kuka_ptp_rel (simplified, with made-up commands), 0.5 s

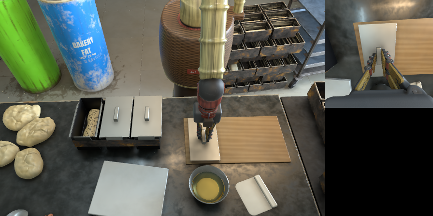R joints -6 24 37 89 0 30 0, 580 55 42, -1 0 -100, -10 99 0, 15. Torso joints 310. Camera 1139 -6 946, -60 -10 -80, -11 99 -4

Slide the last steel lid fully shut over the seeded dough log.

PTP_REL {A1 0.44, A2 -7.31, A3 -3.17, A4 3.13, A5 -0.06, A6 7.33, A7 -0.36}
GRIP(0.0)
